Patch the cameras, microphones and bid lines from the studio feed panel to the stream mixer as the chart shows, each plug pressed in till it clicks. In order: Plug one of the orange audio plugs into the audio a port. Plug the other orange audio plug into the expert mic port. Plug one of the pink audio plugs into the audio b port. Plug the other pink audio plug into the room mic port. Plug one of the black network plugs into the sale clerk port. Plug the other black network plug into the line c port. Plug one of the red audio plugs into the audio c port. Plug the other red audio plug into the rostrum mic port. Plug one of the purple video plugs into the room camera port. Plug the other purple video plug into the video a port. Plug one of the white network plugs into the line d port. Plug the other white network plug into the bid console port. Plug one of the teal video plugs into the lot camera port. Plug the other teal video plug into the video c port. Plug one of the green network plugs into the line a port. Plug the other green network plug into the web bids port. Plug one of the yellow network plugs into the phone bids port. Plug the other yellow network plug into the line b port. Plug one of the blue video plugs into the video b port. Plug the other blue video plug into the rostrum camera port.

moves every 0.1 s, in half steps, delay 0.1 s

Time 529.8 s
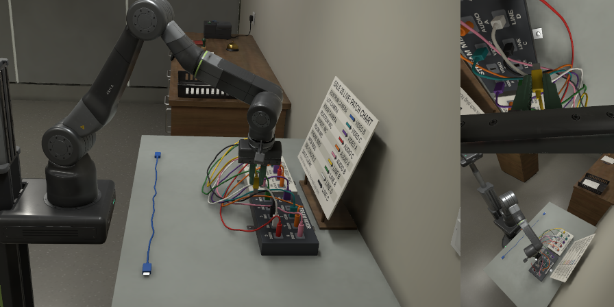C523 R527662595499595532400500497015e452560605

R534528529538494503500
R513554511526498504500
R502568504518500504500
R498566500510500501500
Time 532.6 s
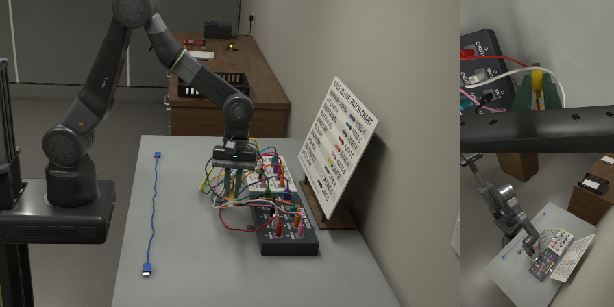C523 R505668577498598479400500510015e439552611

R380514420437518511500
R382514424439518513500
R384524428446518517500
R418536445459514513500
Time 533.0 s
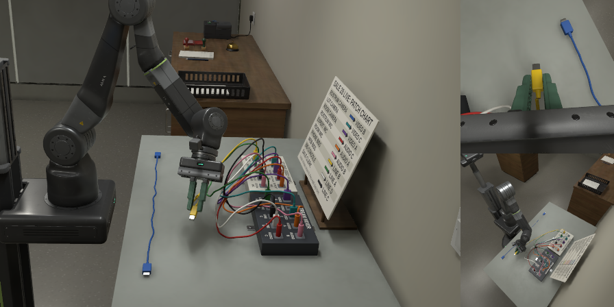C523 R480671560486578440403500523015e438551611

R451554468473508508500
R473566486486504505500
R486568495
R494564499
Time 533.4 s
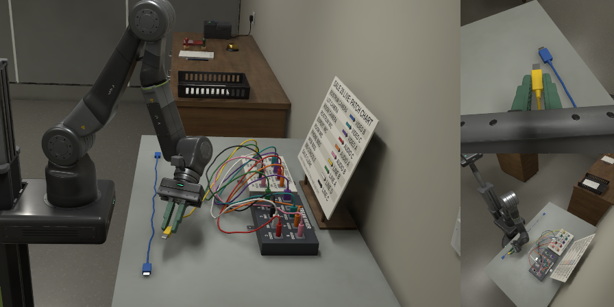C523 R468682552477562425404500529015e453560606

R496548502500500500500
R498532502
R498518500
R498508500
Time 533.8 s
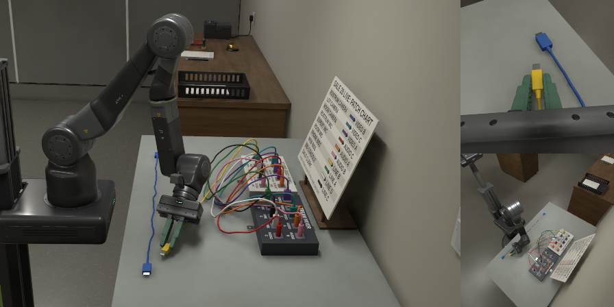C523 R468693552476562425404499529015e463569604

R498502502
R498500502500500500510
R498500500500500500509
hold
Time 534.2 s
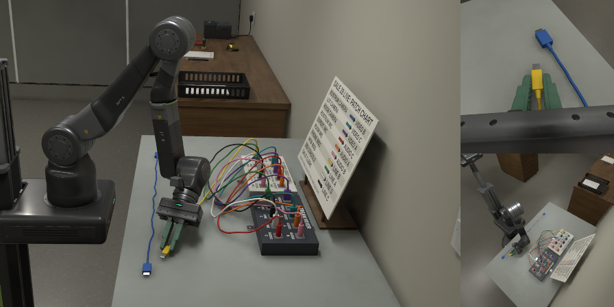C523 R468694552476562425404499529015e464570603

hold
R498498502
hold
hold
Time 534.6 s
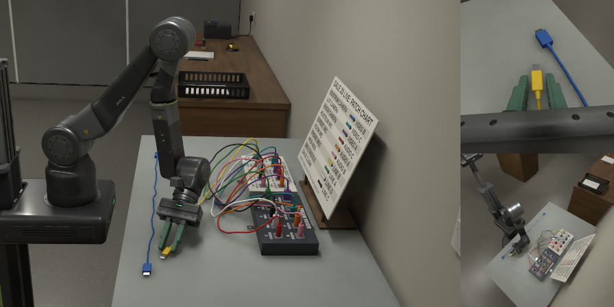C523 R468695552476562425404499529024e464570603

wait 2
R498482500
R500464504
R504442522
R510428545
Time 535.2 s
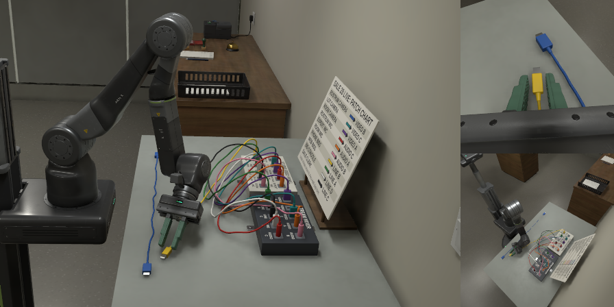C523 R468691552477562425404499529024e461567604

R517426564
R518440568
R512484545
R505526516
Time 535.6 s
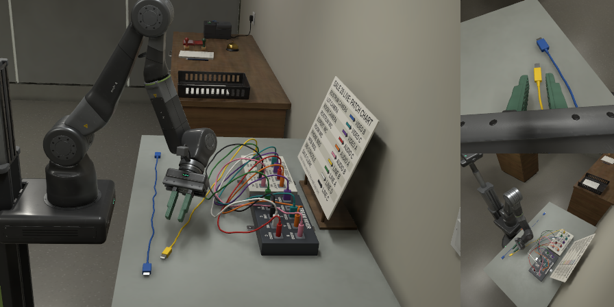C523 R471676564477562425404500529024e449557616

R500544498
R499536494
R496520496
hold
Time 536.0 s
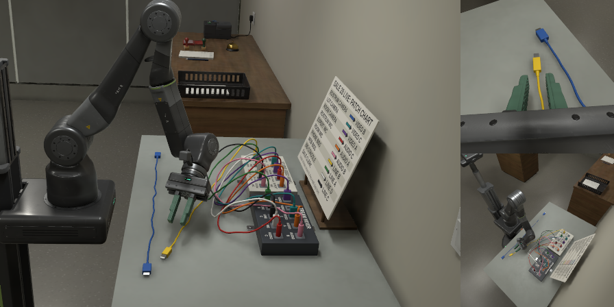C523 R472683566476562425404499529024e456562617

hold
hold
R497504494
R493508483
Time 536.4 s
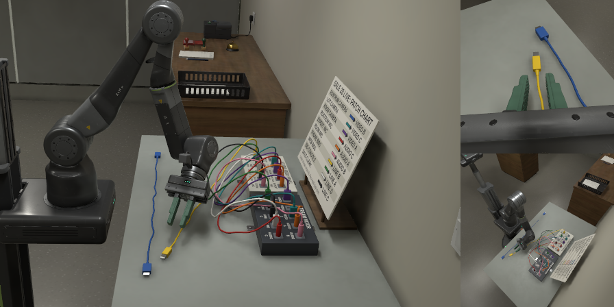C523 R472684565477562425404499529024e456562617

R489516467
R486524457498500498500
R486528457
R487528463500498498500
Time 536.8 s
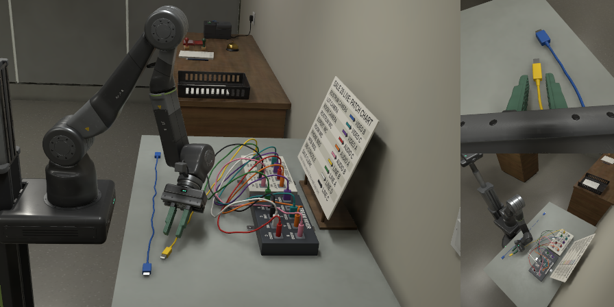C523 R470688558477561425404500530024e459565611

R490526471
R494522481
R495516490
R497510494
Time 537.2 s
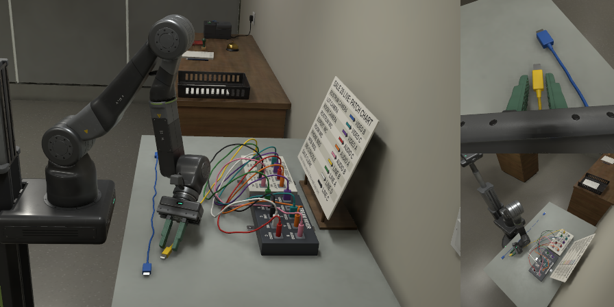C523 R468694552478562425404500529024e464569604

R496504498
hold
hold
R498500502500500500476
hold
